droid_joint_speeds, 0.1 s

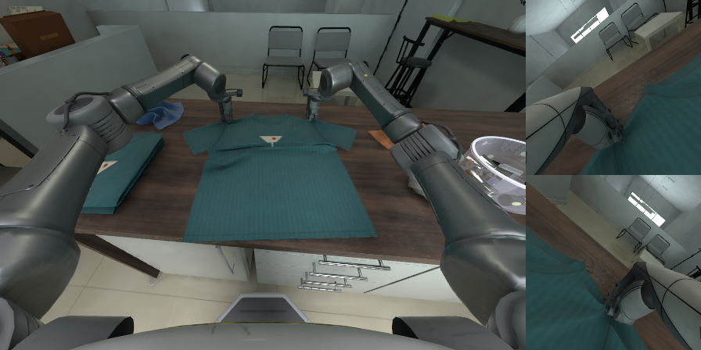R joints 67 37 -35 54 -132 69 -161, 848 -211 867, 1 0 -100, 100 3 1, 0, tips 17 43 134, 26 54 136, 7 54 135, -11 51 132. L joints 79 39 -62 55 -119 63 -142, 837 152 867, 0 0 -100, -100 -4 0, 0, tips 17 -39 135, 25 -52 135, 7 -52 136, -11 -51 132. Torso joints 597. Base. Head 0 49. Camera 134 0 1293, 66 0 -75, 0 -100 0

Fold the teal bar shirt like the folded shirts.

[0.02, 0.09, -0.01, 0.19, 0.04, 0.13, 0.09, 1.00, 0.000, 0.000, 0.000, 0.000, 0.000, 0.000, -0.002, -0.015, 0.000, 0.000, 0.000, 0.000, 0.04, 0.09, 0.00, 0.18, 0.01, 0.09, 0.08, 1.00, 0.000, 0.000, 0.000, 0.000, 0.000, 0.000, 0.000, 0.000, 0.000, 0.000, 0.000, 0.000, 0.000, 0.000, 0.000, 0.00, 0.00, 0.00]
